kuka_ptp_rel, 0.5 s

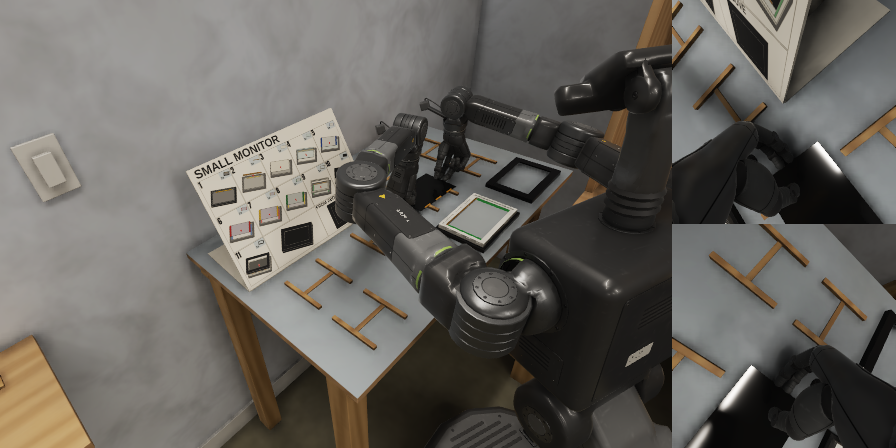R joints 89 20 -70 55 71 -101 101, 627 -149 30, -19 52 -83, 29 -78 -56, 26, tips 15 27 124, 24 68 126, 6 68 125, -10 40 66, -22 39 60. L joints 100 8 -94 63 -86 91 -20, 582 -7 27, 15 -54 -83, 21 -80 56, 26, tips 15 -27 124, 24 -68 125, 6 -67 126, -10 -40 66, -21 -39 59. Torso joints 221. Base. Camera -223 548 706, 73 -30 -62, -43 -90 -7

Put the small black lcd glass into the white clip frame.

R: PTP_REL {A1 0.31, A2 -0.07, A3 0.18, A4 0.18, A5 0.08, A6 -0.47, A7 0.21}
R: GRIP(24.1)
R: SET_index({index_x 0.2, index_y -1.1, index_z 0.2})
R: SET_middle({middle_x 0.5, middle_y -1.0, middle_z 0.4})
L: PTP_REL {A1 0.43, A2 -0.20, A3 0.22, A4 -0.29, A5 0.27, A6 0.46, A7 -0.10}
L: GRIP(24.6)
L: SET_index({index_x 0.1, index_y 1.0, index_z 0.6})
